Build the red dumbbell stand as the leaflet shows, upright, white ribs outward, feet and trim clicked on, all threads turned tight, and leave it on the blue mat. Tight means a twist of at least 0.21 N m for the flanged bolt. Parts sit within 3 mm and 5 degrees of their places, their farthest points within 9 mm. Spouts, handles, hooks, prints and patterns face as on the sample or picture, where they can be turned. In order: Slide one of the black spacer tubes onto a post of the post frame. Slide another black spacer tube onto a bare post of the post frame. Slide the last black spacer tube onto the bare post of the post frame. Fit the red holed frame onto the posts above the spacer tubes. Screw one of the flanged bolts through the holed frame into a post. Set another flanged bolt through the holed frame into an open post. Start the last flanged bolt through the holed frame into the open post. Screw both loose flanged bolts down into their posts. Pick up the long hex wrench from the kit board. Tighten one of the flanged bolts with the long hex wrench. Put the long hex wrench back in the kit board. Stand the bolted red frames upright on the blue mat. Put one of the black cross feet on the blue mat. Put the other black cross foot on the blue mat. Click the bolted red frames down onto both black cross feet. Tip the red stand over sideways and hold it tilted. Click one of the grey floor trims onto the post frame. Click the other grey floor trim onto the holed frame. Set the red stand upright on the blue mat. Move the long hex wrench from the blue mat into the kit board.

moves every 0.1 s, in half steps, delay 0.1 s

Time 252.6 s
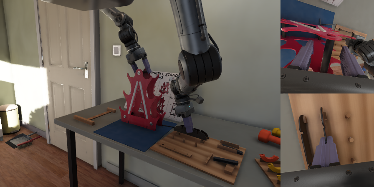C514 R562591441528594479440500420002e540509368 L507532483544590495578459453059e426428526

R500474500
R498464497500496500500
R495460496500488500500
R488470491500476500500
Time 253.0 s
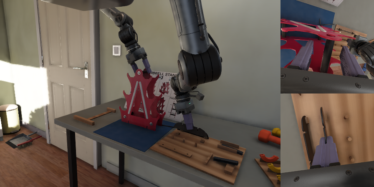C514 R562585441528594480442500419002e539509365 L507532483544590495578459453059e426428526

R479484485500462500500
R468492477500448500500
R459494471500436500500
R449496465500426500500
